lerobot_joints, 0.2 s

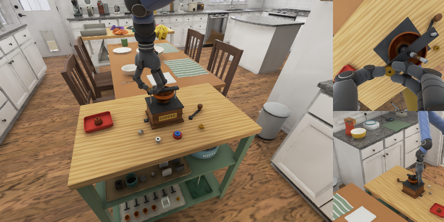R joints 134 9 -127 99 -55 39 -64, 745 44 171, -1 0 -100, -48 -88 0, 11, tips 0 -18 157, 15 16 159, -15 16 159. Torso joints 497. Base. Head -3 38. Camera 142 -6 526, 79 -3 -62, -4 -100 0
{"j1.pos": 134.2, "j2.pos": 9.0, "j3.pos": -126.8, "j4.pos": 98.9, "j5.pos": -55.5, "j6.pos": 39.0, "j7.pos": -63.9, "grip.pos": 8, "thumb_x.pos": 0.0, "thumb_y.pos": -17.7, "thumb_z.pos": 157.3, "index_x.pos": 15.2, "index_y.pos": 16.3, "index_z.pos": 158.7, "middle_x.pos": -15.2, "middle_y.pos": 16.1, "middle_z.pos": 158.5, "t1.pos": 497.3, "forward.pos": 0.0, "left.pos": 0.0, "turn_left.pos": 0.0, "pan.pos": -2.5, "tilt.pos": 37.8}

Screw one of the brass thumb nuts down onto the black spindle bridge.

{"j1.pos": 131.9, "j2.pos": 10.6, "j3.pos": -122.9, "j4.pos": 98.6, "j5.pos": -60.4, "j6.pos": 36.8, "j7.pos": -41.7, "grip.pos": 0, "thumb_x.pos": 0.0, "thumb_y.pos": -5.2, "thumb_z.pos": 150.8, "index_x.pos": 15.2, "index_y.pos": 5.9, "index_z.pos": 154.2, "middle_x.pos": -15.2, "middle_y.pos": 6.6, "middle_z.pos": 155.0, "t1.pos": 497.4, "forward.pos": 0.0, "left.pos": 0.0, "turn_left.pos": 0.0, "pan.pos": -2.4, "tilt.pos": 37.9}
